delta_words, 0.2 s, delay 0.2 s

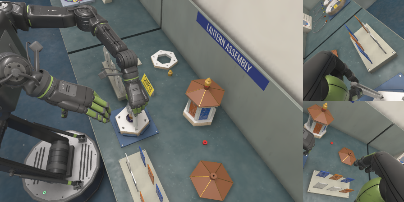R -184 530 362, 0 100 0, 100 0 10, 96, tips 15 -12 123, 21 106 124, 4 106 125, -13 107 122, -28 104 102. L -71 787 542, 0 100 -2, -37 2 93, 0, tips 15 -36 124, 16 -57 125, 7 -45 63, -10 -43 56, -22 -42 51. Base. Camera 1731, 0 80 61, 100 0 0

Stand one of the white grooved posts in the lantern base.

R right 0 L up 1 away 2t501492497i501508497r500500500l500500500 B500500500
